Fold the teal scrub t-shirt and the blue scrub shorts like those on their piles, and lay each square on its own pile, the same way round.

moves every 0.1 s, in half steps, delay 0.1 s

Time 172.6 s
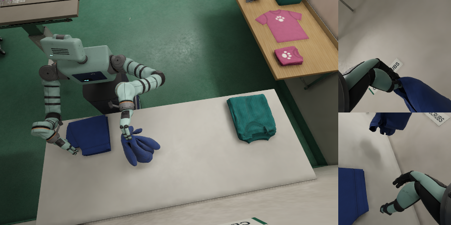C568 R356741284502600492579494439060t513503605i518575606m503576605e304752337 L454665285512571430488571570000t513471605i518459605m503459607e480695381

R559508479494482483500
R559508481494482479500
R559508481493482477500e520500502
R559508479493484475500e512496499
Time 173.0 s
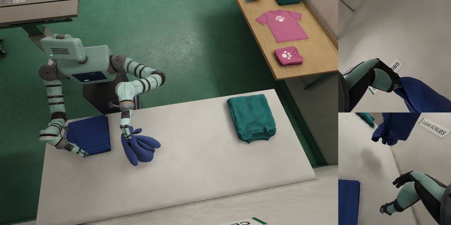C568 R369743280513599490585484450060t513503605i518575606m503576605e311752338 L454665285512571430488571570000t513471605i518459605m503459607e480695381

R557508481493484477500e510492497
R557510481495484477500e515490496
R553508482495484477500e513486493
R546506485494486479500e507482491
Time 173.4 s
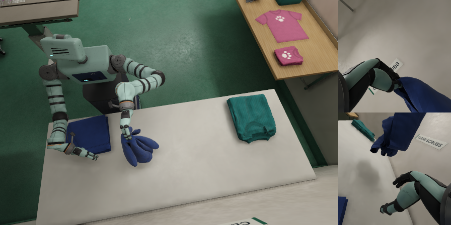C568 R383746275531595489587467463060t513503605i518575606m503576605e314750338 L454665285512571430488571570000t513471605i518459605m503459607e480695381

R536504488496490483500e505480493
R525502491497494488500e511484495
R510500497
R502498502498498498500
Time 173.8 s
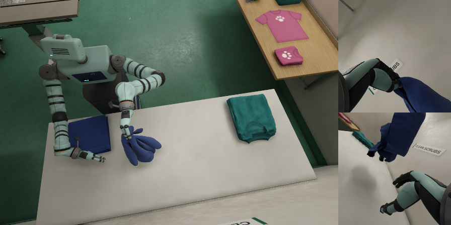C568 R393748272543590490585456472060t513503605i518575606m503576605e315746336 L454665285512571430488571570000t513471605i518459605m503459607e480695381

hold
hold
hold
hold
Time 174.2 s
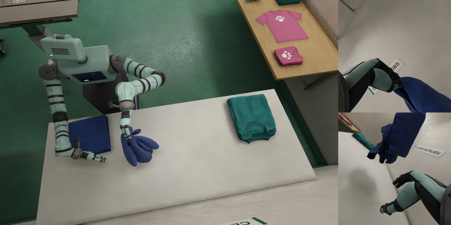C568 R393748272544589490585455472060t513503605i518575606m503576605e316746336 L454665285512571430488571570000t513471605i518459605m503459607e480695381

R494496503
hold
hold
R496496502
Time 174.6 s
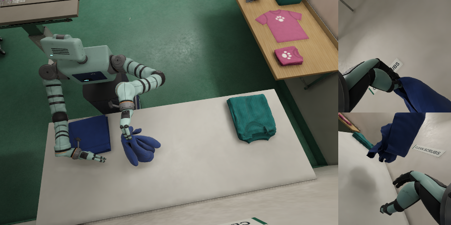C568 R393748272543589490585455472060t513503605i518575606m503576605e315747336 L454665285512571430488571570000t513471605i518459605m503459607e480695381

hold
hold
hold
hold
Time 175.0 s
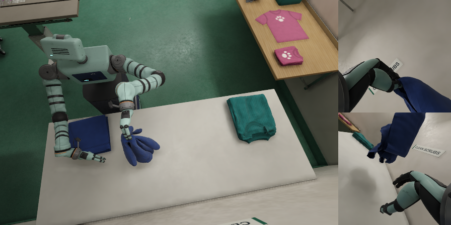C568 R393748271543589490585455472060t513503605i518575606m503576605e315747336 L454665285512571430488571570000t513471605i518459605m503459607e480695381

hold
hold
hold
hold
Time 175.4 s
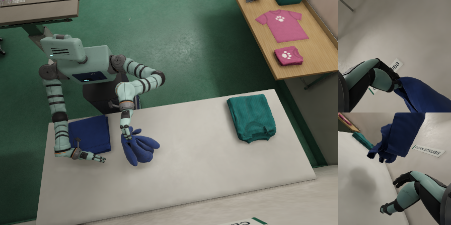C568 R393748271543589490585455472060t513503605i518575606m503576605e315747336 L454665285512571430488571570000t513471605i518459605m503459607e480695381

hold
hold
hold
hold
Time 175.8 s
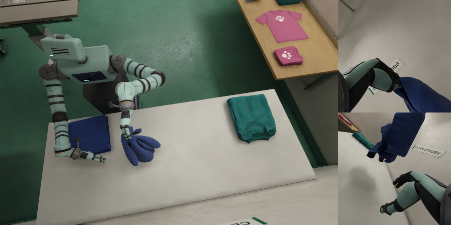C568 R393748271543589490585455472060t513503605i518575606m503576605e315747336 L454665285512571430488571570000t513471605i518459605m503459607e480695381

hold
hold
hold
L496496503
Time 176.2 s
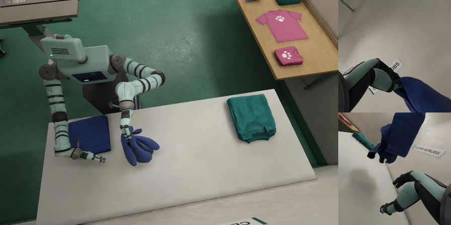C568 R393748271543589490585455472060t513503605i518575606m503576605e315747336 L454665285512571430488571570000t513471605i518459605m503459607e480695381

R496496503
R494496503 L494494503 B500501500
R492496503 L490494503 B500503500
R490496503 L490496503 B500504500
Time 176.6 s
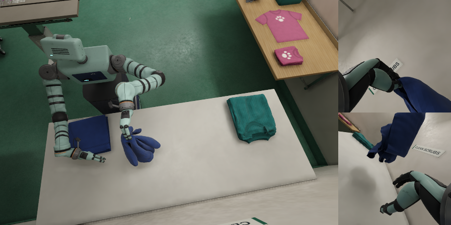C568 R392748272544589490585455472060t513503605i518575606m503576605e315747336 L454665285512571430488571570000t513471605i518459605m503459607e480695381

R490496501 L490496503 B500505500
R488496501 L488494503 B500505500
R484496502 L484494502 B501506500
R482496502 L482494502 B501507500
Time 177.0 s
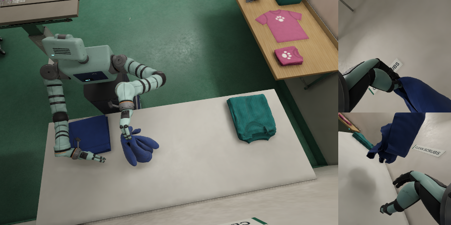C568 R393748272543589490585455472060t513503605i518575606m503576605e316747336 L454665285511571430488571570000t513471605i518459605m503459607e481695380

R482498500 L480496500 B500508500
R480496502 L480496502 B500509501
R477494503 L477494503 B500510501
R478496501 L477494503 B501511500
